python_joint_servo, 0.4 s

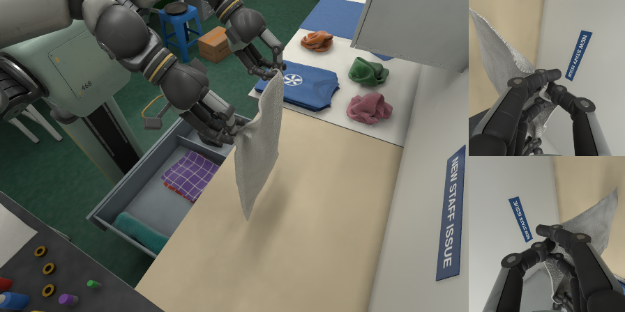R joints 137 28 -108 102 -67 -5 -11, 665 -98 1246, 76 8 -65, -65 11 -75, 0, tips 0 4 139, 23 -6 141, 0 19 150, -23 -4 141. L joints 147 25 -123 104 -55 2 -7, 663 102 1241, 74 -9 -66, 67 10 74, 0, tips 0 5 144, 23 10 141, 0 -11 149, -23 10 141. Torso joints 696. Base. Camera 832 -359 1592, -32 49 -81, 87 49 -4
right.servo_j([2.392, 0.491, -1.889, 1.779, -1.170, -0.082, -0.191])
right.gripper.move(0.000)
right.move_thumb(0.000, 0.004, 0.139)
right.move_index(0.023, -0.006, 0.141)
right.move_middle(0.000, 0.019, 0.150)
right.move_ring(-0.023, -0.004, 0.141)
left.servo_j([2.563, 0.433, -2.143, 1.814, -0.959, 0.032, -0.120])
left.gripper.move(0.000)
left.move_thumb(0.000, 0.005, 0.144)
left.move_index(0.023, 0.010, 0.141)
left.move_middle(0.000, -0.011, 0.149)
left.move_ring(-0.023, 0.010, 0.141)
torso.move(0.696)
base.move(0.000, 0.000, 0.000)

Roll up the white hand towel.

right.servo_j([2.365, 0.463, -1.906, 1.706, -1.148, -0.093, -0.248])
right.move_thumb(0.000, 0.014, 0.132)
right.move_middle(0.000, -0.005, 0.141)
left.servo_j([2.532, 0.408, -2.159, 1.750, -0.945, 0.019, -0.170])
left.move_thumb(0.000, -0.016, 0.130)
left.move_index(0.023, 0.011, 0.140)
left.move_middle(0.000, 0.011, 0.140)
left.move_ring(-0.023, 0.011, 0.140)
